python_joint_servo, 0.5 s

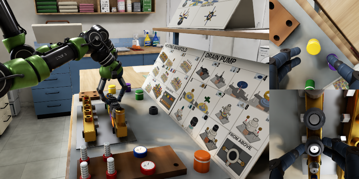R joints -35 10 97 -20 -72 -150, 510 41 93, -1 0 -100, -100 -9 1, 32, tips 0 -26 146, 12 24 147, -12 24 146. L joints 12 8 101 -18 -74 -153, 553 359 108, 0 0 -100, 76 65 0, 54, tips 0 36 145, 12 -35 146, -12 -35 146. Torso joints 736. Base. Camera 403 -755 377, 23 93 -30, 97 -25 -2
right.servo_j([-0.617, 0.170, 1.694, -0.343, -1.257, -2.611])
right.gripper.move(0.032)
right.move_thumb(0.000, -0.026, 0.146)
right.move_index(0.012, 0.024, 0.147)
right.move_middle(-0.012, 0.024, 0.146)
left.servo_j([0.215, 0.145, 1.770, -0.320, -1.288, -2.663])
left.gripper.move(0.054)
left.move_thumb(0.000, 0.036, 0.145)
left.move_index(0.012, -0.035, 0.146)
left.move_middle(-0.012, -0.035, 0.146)
torso.move(0.736)
base.move(0.000, 0.000, 0.000)

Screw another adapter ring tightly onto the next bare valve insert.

right.servo_j([-0.688, 0.325, 1.480, -0.720, -1.778, -1.685])
right.gripper.move(0.014)
right.move_thumb(0.000, -0.019, 0.143)
right.move_index(0.012, 0.019, 0.145)
right.move_middle(-0.012, 0.019, 0.145)
left.servo_j([0.215, 0.144, 1.774, -0.321, -1.289, -2.662])
left.move_thumb(0.000, 0.035, 0.145)
